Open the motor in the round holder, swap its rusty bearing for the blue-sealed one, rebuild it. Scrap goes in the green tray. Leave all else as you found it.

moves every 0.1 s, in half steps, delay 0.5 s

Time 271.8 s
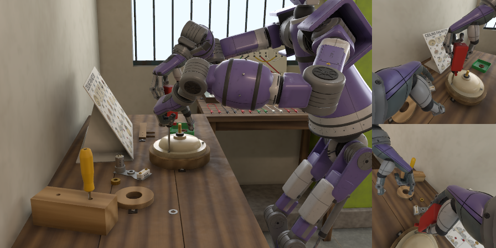C516 R486565545503600492412499453036t508512624i526559625m507566624r490544555e523539631 L493577512521587545591499459048t515496624i515411625m506457574r490460566e577542469

Rt520547485
hold
Rt521547485i493481492m497481492
R495514504500504500500
R496510502500490500500t522547485e502514507
R498506503500476500500i497481492
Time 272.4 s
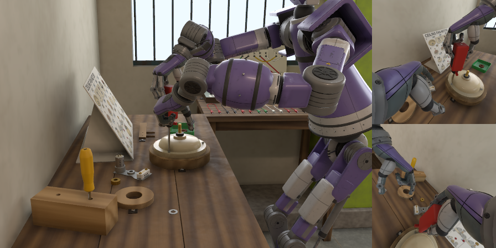C516 R486565545503600492412499453036t508512624i527559625m509566624r490544555e523539631 L493577512521587545591499459048t515496624i515411625m506457574r490460566e577542469

R498502503502470501500
R497496500502468501500
R498492499500466500500t516546484i497478490e496482512
R501490498500466500500e495474514
R503488500500470500500e495474509
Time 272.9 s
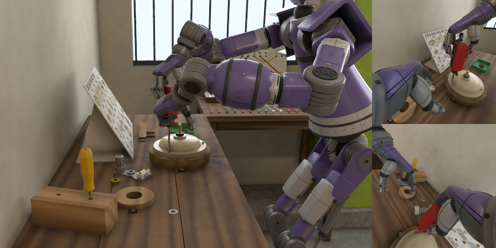C516 R486565545504600492416499446036t511512624i522561625m509566624r490543555e523540633 L493577512521587545591499459048t515496624i515411625m506457574r490460566e577542469

R504486498500476500500t506546484i494476489m497484492e496476505
R503486500498486499500t503545485i493475489m497486493e496482502
R502490501501498498500t499545486e497486500
R499498502501516498500t495545487i490475489m500489495e498488503
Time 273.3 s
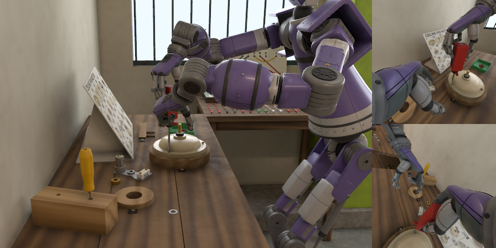C516 R485565545505600494433499426036t522512624i525563626m508564624r490543555e522537635 L493577512521587545591499459048t515496624i515411625m506457574r490460566e577542469

R497498500501532498500
R499498502501536498500t494545487
R500494500500530500500t493545486i493475489
R500494500500518500500t491544486
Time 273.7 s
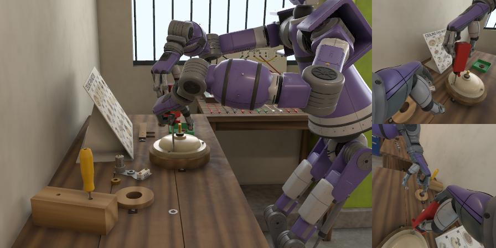C516 R486563545505600494444498417034t532512624i531562625m505561623r490543555e522534636 L493577512521587545591499459048t515496624i515411625m506457574r490460566e577542469

hold
Rt492544486i497476490
hold
Rt492544486i499476490
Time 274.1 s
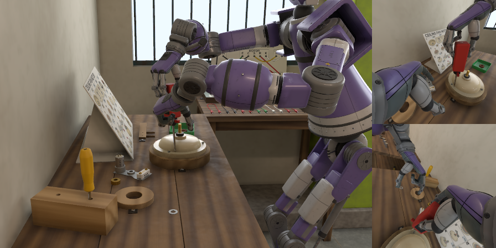C516 R486563545505600494429499430034t530513624i526563626m506561623r490543555e521532636 L493577512521587545591499459048t515496624i515411625m506457574r490460566e577542469

hold
R502494501t491544485
R503470502
R510444507500502500500t491544486
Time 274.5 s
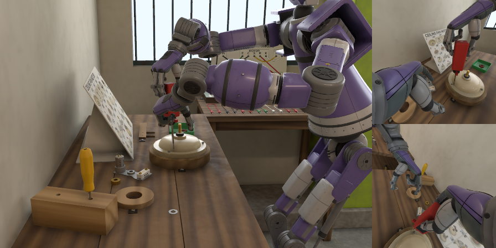C516 R485562545504600494425499433034t526514624i519564626m506562623r490543555e521532636 L493577512521587545591499459048t515496624i515411625m506457574r490460566e577542469

R534438524500508500500
R561448542500516500500
R577470554502522501500t492544485i500477491
R584490558503522500500
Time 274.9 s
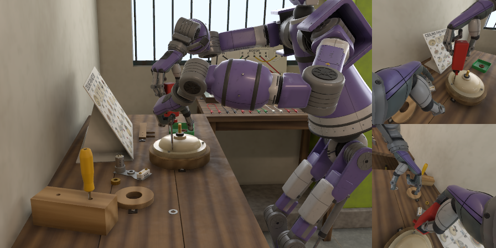C516 R486560546505600494425499433035t523513625i520564626m506563623r490543556e521531636 L493577512521586545591499459048t515496624i515411625m506457574r490460566e577542469

R583516556503522500500
R575534550501520498500t501544486i496480492m499483493
R556546538501516498500t505545486i496482492
R538548527502510497500
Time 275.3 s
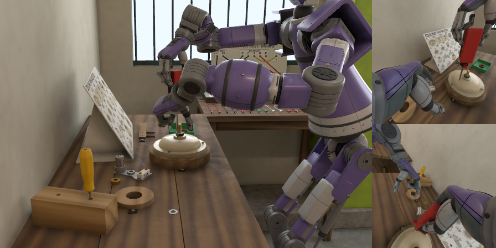C516 R494550551503600493421498439035t520512625i521563626m506563623r490544556e521526643 L493577512521586546591499459048t515496624i515411625m506457574r490460566e577542469

R520532513t507545486i497481492
R506512505
hold
Rt507545486m498483492
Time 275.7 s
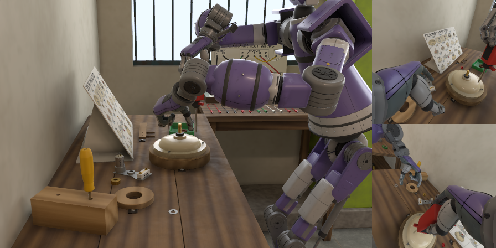C516 R510555562502600493412498452036t510513624i524561626m507566624r490543556e523530651 L493577512521586546591499459048t515496624i515411625m506457574r490460566e577542469

hold
Rt508545486
hold
hold
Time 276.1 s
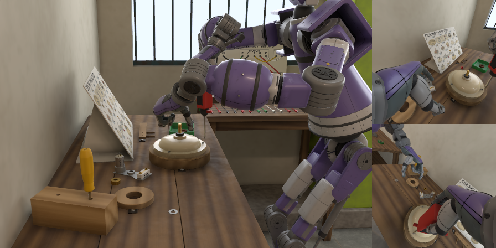C516 R514560565503600494411499455036t511513624i525561626m507566624r490543556e524532652 L493577512521586545591499459048t515496624i515411625m506457574r490460566e577542469

R496506499
R492514501
R492514501t507545486i496479491
R497506500
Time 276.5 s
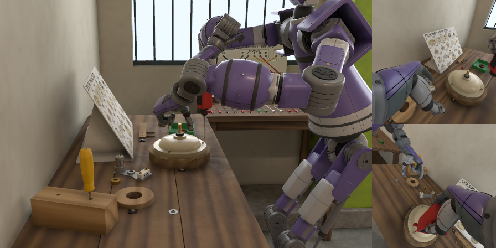C516 R514560565503600494411500454036t513513624i525562626m507566624r490543555e524532652 L493577512521587545591499459048t515496624i515411625m506457574r490460566e577542469

R500504500
R502506501
hold
R500502500
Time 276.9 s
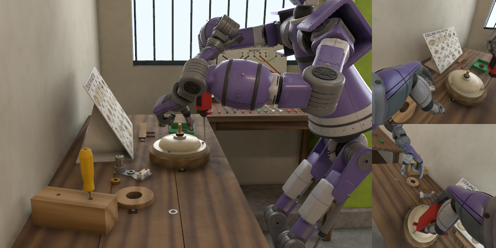C516 R513562565503600494411500454036t514513624i525562626m506566624r490543555e524533653 L493577512521587545591499459048t515496624i515411625m506457574r490460566e577542469

hold
hold
hold
R500500500
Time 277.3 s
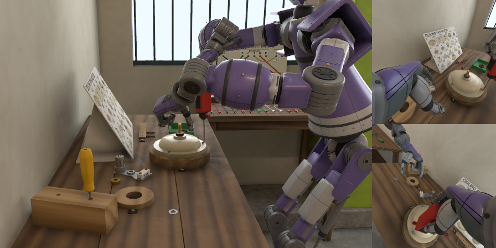C516 R512564565503600494411500454036t517512625i526562626m506565624r490543555e524534653 L493577512521587545591499459048t515496624i515411625m506457574r490460566e577542469

R500504500
hold
hold
Rt506545485m499484493
hold
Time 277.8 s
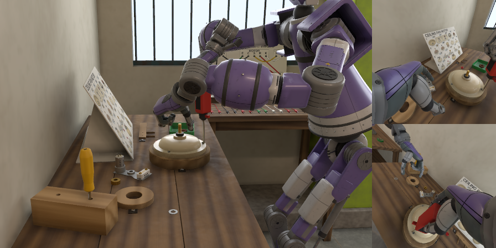C516 R512564565503600494411500454036t517512625i526562626m506565624r490543555e524534653 L493577512521587545591499459048t515496624i515411625m506457574r490460566e577542469

hold
R500490500i494478490
R502482501
R500478500
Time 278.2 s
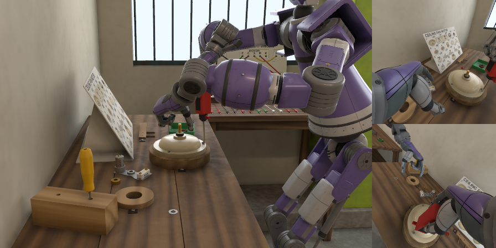C516 R512565565503600494411500454036t518512625i526562626m507565624r490543555e524534653 L493577512521587545591499459048t515496624i515411625m506457574r490460566e577542469

R501482498
R500488500
Rt501544486i495476490
hold
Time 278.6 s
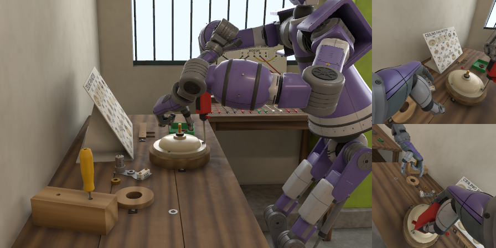C516 R512563565503600494411499454036t520513624i525563626m507565624r490543555e524533653 L493577512521587545591499459048t515496624i515411625m506457574r490460566e577542469

hold
hold
R504496501505502506500
R509492502509502512500
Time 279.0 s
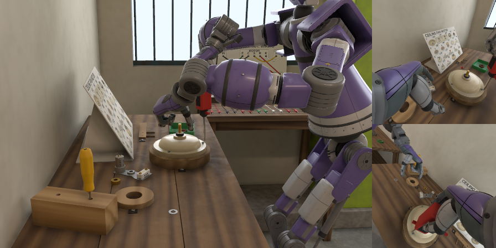C516 R512561565503600494411500454036t520513624i527563626m507565624r490543555e524532652 L493577512521587545591499459048t515496624i515411625m506457574r490460566e577542469

R507492500508500509500
hold
hold
hold
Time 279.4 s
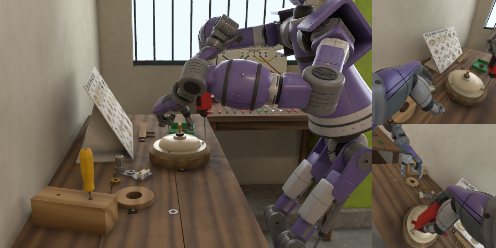C516 R512561565501600495411499455036t518513624i529562625m507565624r490543555e523532652 L493577512521587545591499459048t515496624i515411625m506457574r490460566e577542469

hold
R503506500
R503512500
R503512500t504544486i491476490m498484494
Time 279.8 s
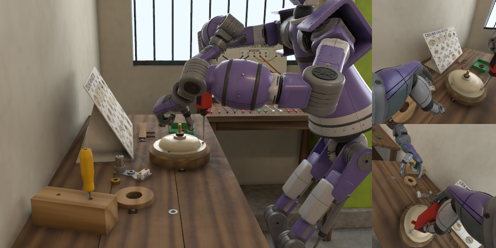C516 R513560566497600499411497455036t518513624i529562625m507565624r490543555e523530650 L493577512521587545591499459048t515496624i515411625m506457574r490460566e577542469

R500508500
R500506500
R500504500t502543486i498475490
R500504500
Rt498543486
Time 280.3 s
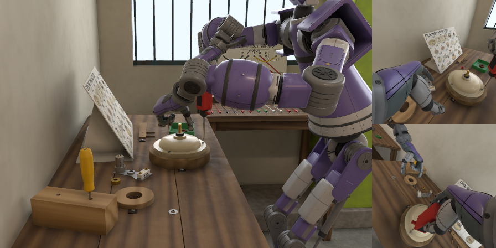C516 R514562565497600499411497455036t519513624i527563626m507565624r490543555e523531650 L493577512521587545591499459048t515496624i515411625m506457574r490460566e577542469

R500500500
Rt497542486
hold
Rt496542486
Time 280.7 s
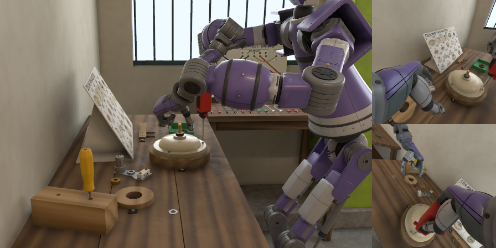C516 R513564565497600499411497455035t522514624i520565626m505564624r490543555e523532650 L493577512521587545591499459048t515496624i515411625m506457574r490460566e577542469

hold
hold
R500500500t496543486
R500504500
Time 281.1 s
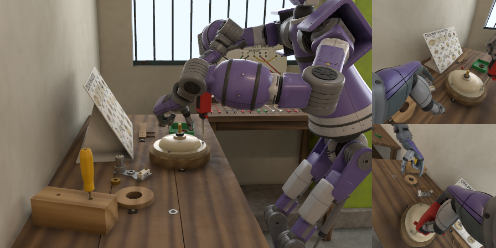C516 R513564565497600499411497455035t521514624i520565626m505564624r490543555e523532651 L493577512521587545591499459048t515496624i515411625m506457574r490460566e577542469

hold
hold
Rt497543486
hold
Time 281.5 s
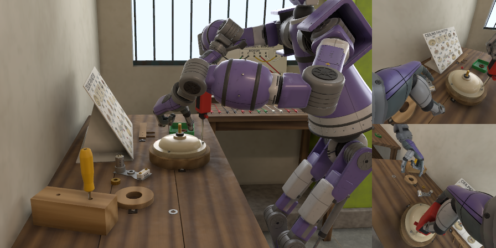C516 R513564565497600499411497455035t520514624i520564626m505565624r490543555e523532651 L493577512521587545591499459048t515496624i515411625m506457574r490460566e577542469

hold
R502490501
R502482501
R501478498
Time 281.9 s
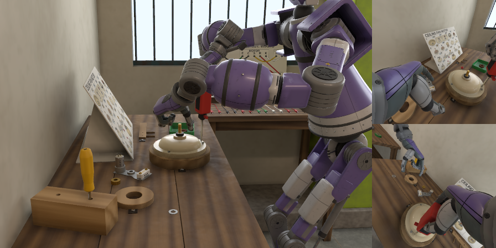C516 R513565565497600499411497455036t517514624i520564626m505565624r490543556e523533651 L493577512521587545591499459048t515496624i515411625m506457574r490460566e577542469

R501482498
R500488500
hold
hold
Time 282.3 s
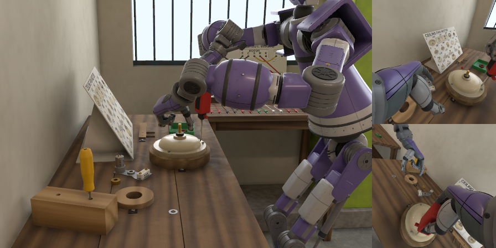C516 R514564566497600499411497455036t515514624i520564626m505565624r490543556e523532651 L493577512521587545591499459048t515496624i515411625m506457574r490460566e577542469

hold
hold
R501496498490500497500
R501492498479500494500
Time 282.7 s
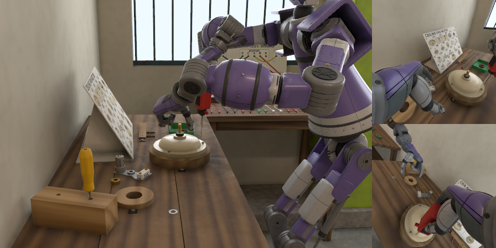C516 R514561565497600499411497455036t515514624i520564626m505565624r490543556e523530650 L493577512521587545591499459048t515496624i515411625m506457574r490460566e577542469

R500492500484500495500t499543486i500476490
hold
hold
hold
hold
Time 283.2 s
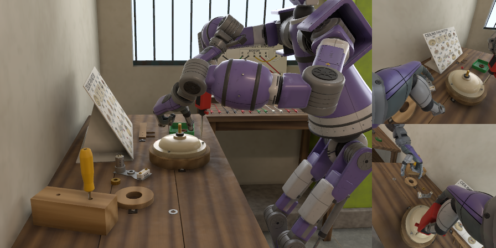C516 R514560565500599490411495455036t514514624i520564626m505565624r490543556e524532653 L493577512521586545591499459048t515496624i515411625m506457574r490460566e577542469

hold
R504506498
R505514496
R504514495
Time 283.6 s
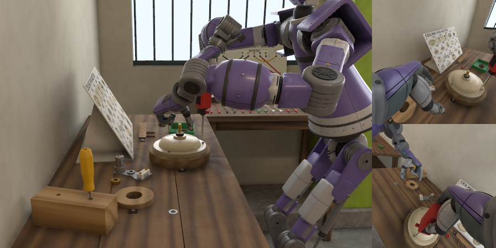C516 R514560565500599489411495455036t513514624i520564626m505566624r490543556e524533654 L493577512521587545591499459048t515496624i515411625m506457574r490460566e577542469

R501508498
R500506500
R500504500
R500504500
hold
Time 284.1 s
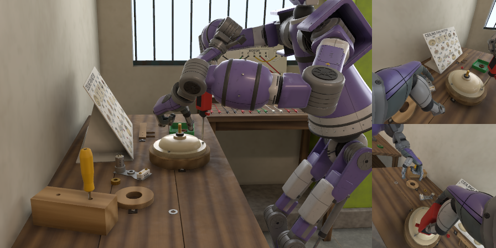C516 R514562564500599489411495455036t513514624i520564626m505566624r490543556e524534654 L493577512521587545591499459048t515496624i515411625m506457574r490460566e577542469

hold
Rt502543486m500483493
hold
hold
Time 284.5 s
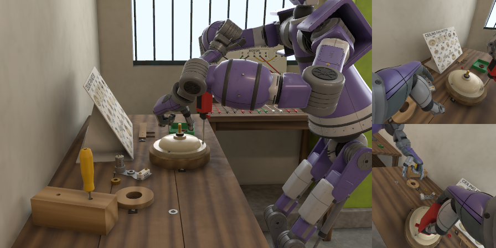C516 R514563564500599489411495455036t513514624i520563626m505566624r490543556e525535654 L493577512521587545591499459048t515496624i515411625m506457574r490460566e577542469

R500506500
R500510500
R502514501
R500518503e505518504
R499518502
hold
R500520500t505544486i500477490
hold
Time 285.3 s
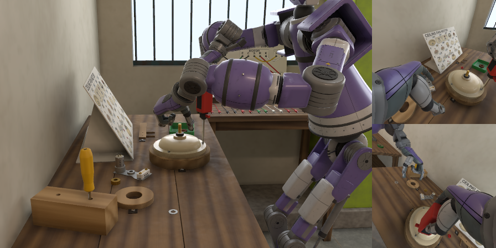C516 R514563564500599488411495455036t513513624i520563626m505565624r490543555e525535654 L493577512521587545591499459048t515496624i515411625m506457574r490460566e577542469

hold
R500518503
R500518503
R500520503
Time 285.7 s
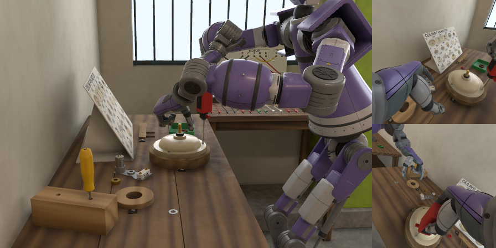C516 R514564564500599488411495455036t514513624i520563626m505565624r490543555e525536654 L493577512521587545591499459048t515496624i515411625m506457574r490460566e577542469

hold
hold
hold
R500520500
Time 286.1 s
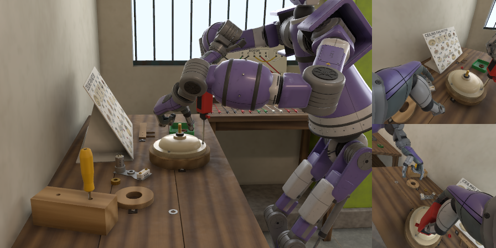C516 R514564564500599489411495455036t515513624i522563626m505565624r490543555e525536654 L493577512521587545591499459048t515496624i515411625m506457574r490460566e577542469

hold
hold
hold
hold
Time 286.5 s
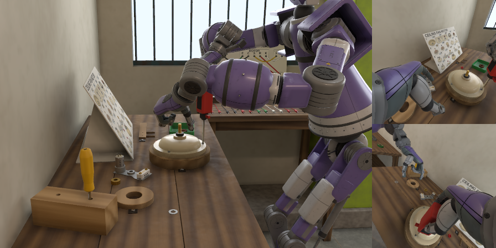C516 R514564564500599489411495455036t515513624i522563626m505565623r490543555e525536654 L493577512521587545591499459048t515496624i515411625m506457574r490460566e577542469

hold
hold
hold
R500518503
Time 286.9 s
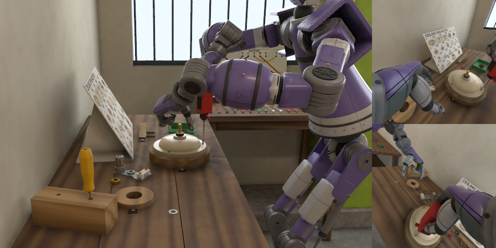C516 R514564564500599489411495455036t515513624i522563626m505565623r490543555e525536654 L493577512521587545591499459048t515496624i515411625m506457574r490460566e577542469

hold
hold
hold
hold
